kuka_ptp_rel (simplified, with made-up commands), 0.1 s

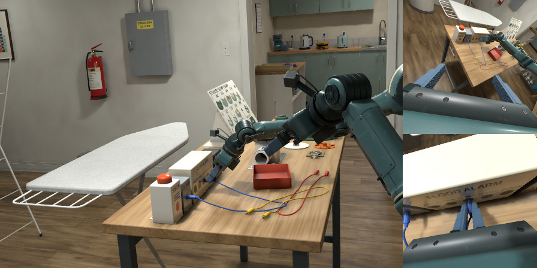R joints 52 47 -48 65 -134 55 27, 656 -450 904, 60 -15 -78, -23 -97 1, 11. L joints 50 48 -22 126 -93 76 17, 434 118 1174, 40 -74 -54, -76 -60 26, 110. Torso joints 430. Base. Camera 521 1094 1415, 10 -97 -22, -99 -8 -7

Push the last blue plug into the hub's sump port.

R: PTP_REL {A1 0.39, A2 -0.60, A3 -0.12, A4 -1.23, A5 -0.06, A6 -0.34, A7 -0.60}
R: GRIP(0.2)
L: PTP_REL {A1 0.10, A2 -0.14, A3 -0.17, A4 -0.19, A5 -0.10, A6 0.03, A7 -0.05}
SET_base({forward -0.4, left 0.1, turn_left -0.03})
